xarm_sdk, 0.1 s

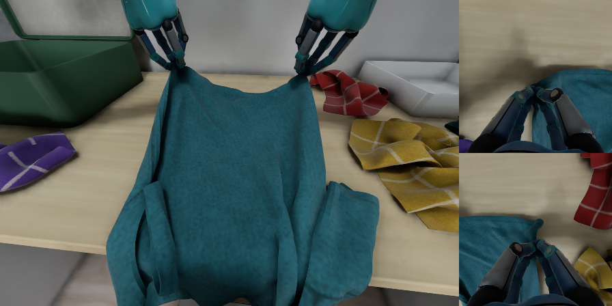R 509 -105 915, 36 13 -93, -65 -68 -34, 0, tips 0 -2 122, 5 0 126, 0 6 124, -10 0 122. L 525 149 913, 35 -12 -93, 65 -69 34, 1, tips 0 5 123, 5 0 126, 0 -9 124, -9 0 125. Base. Head 5 42. Camera 161 7 1000, 74 7 -67, 9 -100 0
right.set_servo_cartesian([508.8, -105.1, 915.0, -159.7, -9.2, -47.0])
right.set_gripper_position(0)
right.move_thumb(0.0, -2.4, 122.2)
right.move_index(4.7, 0.0, 126.0)
right.move_middle(0.0, 5.6, 123.9)
right.move_ring(-9.6, 0.0, 121.8)
left.set_servo_cartesian([525.3, 149.4, 912.9, 160.1, -9.2, 46.7])
left.set_gripper_position(4)
left.move_thumb(0.0, 5.2, 122.9)
left.move_index(5.1, 0.0, 125.6)
left.move_middle(0.0, -8.8, 123.7)
left.move_ring(-9.5, 0.0, 124.7)
base.move(0.0, 0.0, 0.0)
head.move(5.1, 41.9)

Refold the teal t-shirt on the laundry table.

right.set_servo_cartesian([516.0, -105.5, 914.6, -158.9, -9.7, -47.1])
right.move_thumb(0.0, 23.2, 100.6)
right.move_index(-36.2, 0.0, 83.4)
right.move_middle(0.0, -32.3, 85.8)
right.move_ring(24.5, 0.0, 91.2)
left.set_servo_cartesian([531.5, 149.9, 912.4, 159.1, -10.3, 46.8])
left.set_gripper_position(0)
left.move_thumb(0.0, -21.6, 100.6)
left.move_index(-36.1, 0.0, 84.3)
left.move_middle(0.0, 31.0, 86.5)
left.move_ring(32.0, 0.0, 85.5)
base.move(0.1, 0.0, 0.0)
head.move(5.0, 41.8)
